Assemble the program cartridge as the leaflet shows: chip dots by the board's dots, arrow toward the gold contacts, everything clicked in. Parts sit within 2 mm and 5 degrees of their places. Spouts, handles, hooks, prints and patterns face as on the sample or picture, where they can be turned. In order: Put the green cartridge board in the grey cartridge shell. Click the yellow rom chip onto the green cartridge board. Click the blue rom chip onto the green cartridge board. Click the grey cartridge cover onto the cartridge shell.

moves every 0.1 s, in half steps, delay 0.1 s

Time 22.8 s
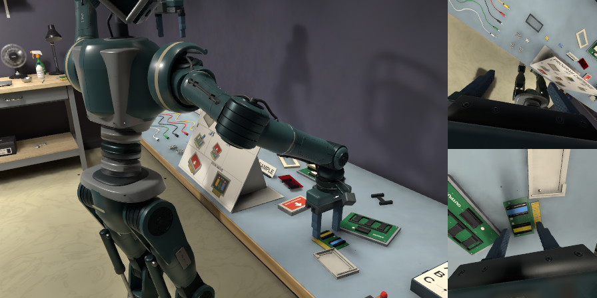C520 R564641469500600500412500452056e508552431 L454525630501600500575500433110e380486631

R500504500
hold
R500500500500500500460
R500500500500500500460
R500500500500500500460
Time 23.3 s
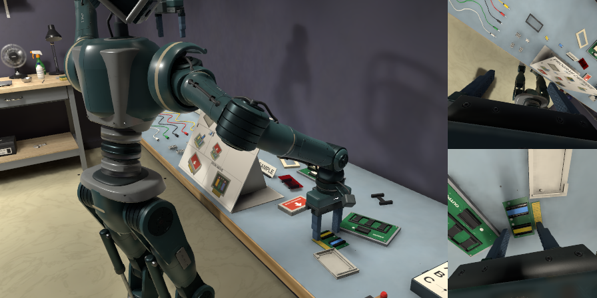C520 R564642469500600500412500452056e508553431 L454525630501600500575500433110e380486631

R500500500500500500460
R500500500500500500461
hold
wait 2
R500486500
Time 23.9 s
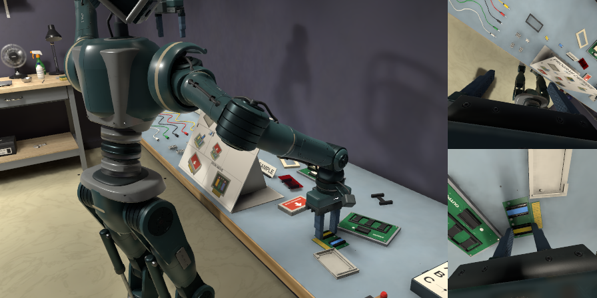C520 R564642469500600500412500452038e508553431 L454525630501600500575500433110e380486631

R500472496
R495452478500504500500
R490442458500510500500e447498480
R485456427500514500500e435500479
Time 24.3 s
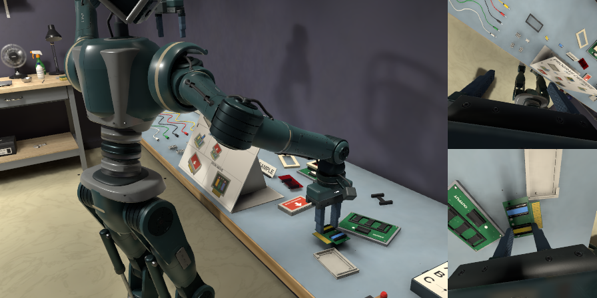C520 R563635467500600500411500454038e505552430 L454525631501600500575500433110e380486631

R482482407500518500500e437500483
R482512411500516500500e451498488
R487532434500512500500e474506495
R492536464500508500500e494510500
